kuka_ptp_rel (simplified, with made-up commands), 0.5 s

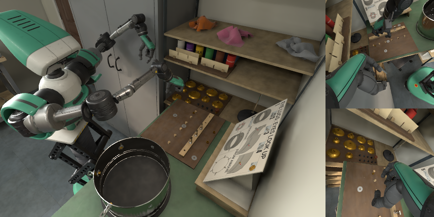R joints 103 -12 -92 53 81 -61 37, 527 232 205, -2 2 -100, 83 55 -1, 24, tips 16 20 107, 16 74 108, 6 43 74, -10 40 66, -21 39 59. L joints 83 96 -46 113 114 -96 18, 318 363 324, -28 -20 -94, -95 22 24, 17, tips 15 -24 124, 15 -69 125, 6 -44 74, -10 -40 66, -21 -39 60. Torso joints 346. Base. Camera 614 -583 833, -14 72 -68, 98 19 0

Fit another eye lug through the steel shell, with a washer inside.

R: PTP_REL {A1 0.69, A2 -0.13, A3 -0.29, A4 1.28, A5 -0.63, A6 -0.50, A7 1.93}
R: GRIP(24.1)
L: PTP_REL {A1 0.19, A2 2.03, A3 -0.23, A4 0.66, A5 1.20, A6 0.59, A7 -1.02}
L: GRIP(16.6)
SET_base({forward 0.0, left -0.5, turn_left 0.32})
